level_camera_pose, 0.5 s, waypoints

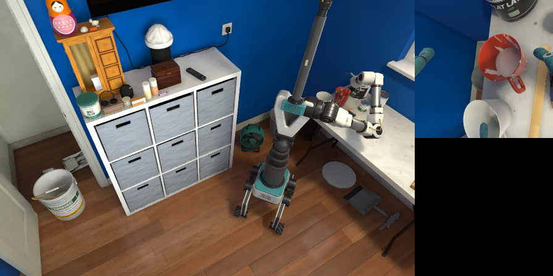R 1050 1334 1757, 2 75 66, 0 66 -75, 175, tips 0 -96 200, 83 48 200, -83 48 200. Base. Camera 2292, 0 74 68, 100 0 0
R762833689502575566500566425175t500500500i500500500m500500500 B500500500

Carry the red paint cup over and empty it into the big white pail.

R770837688510579561487562422175 B500501500
